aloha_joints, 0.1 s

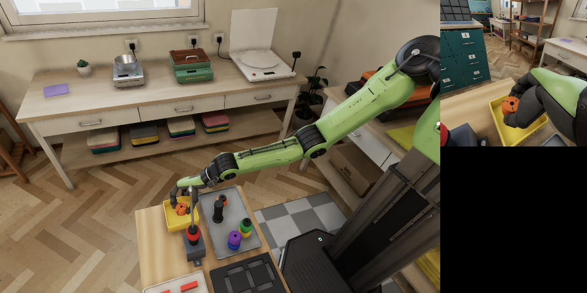R joints 29 12 57 -41 59, 685 -287 78, 38 32 -87, 64 -76 0, 35, tips 15 21 124, 23 71 125, 6 71 125, -10 42 56. Torso joints 816. Base. Camera 772 172 815, -31 -65 -69, -92 38 5
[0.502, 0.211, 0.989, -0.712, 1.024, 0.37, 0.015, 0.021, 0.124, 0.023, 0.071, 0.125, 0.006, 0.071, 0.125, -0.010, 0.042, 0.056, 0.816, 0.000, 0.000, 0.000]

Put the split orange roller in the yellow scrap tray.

[0.515, 0.209, 0.929, -0.663, 1.015, 0.21, 0.016, 0.035, 0.121, 0.023, 0.063, 0.124, 0.006, 0.064, 0.123, -0.010, 0.041, 0.057, 0.816, 0.000, 0.000, 0.000]
